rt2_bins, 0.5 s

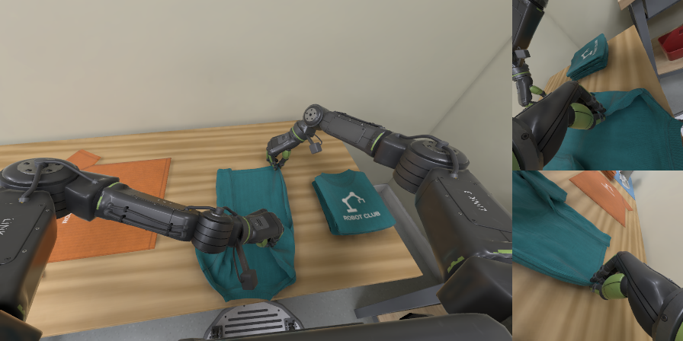R 572 -125 44, 0 -1 -100, 8 100 -1, 0, tips 15 38 125, 22 52 126, 4 50 127, -13 47 122, -28 49 109. L 298 -62 50, 4 -10 -99, -41 90 -11, 0, tips 15 -39 125, 23 -49 125, 3 -47 126, -13 -47 122, -28 -49 109. Base. Head -5 50. Camera 101 -8 593, 64 -6 -77, -9 -100 0

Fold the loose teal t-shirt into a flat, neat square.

0 128 131 130 124 127 128 255 128 128 128 128 128 128 128 128 128 128 128 128 128 128 128 128 130 129 125 127 128 255 128 128 128 128 128 128 128 128 128 128 128 128 128 128 128 128 128 128 128 128
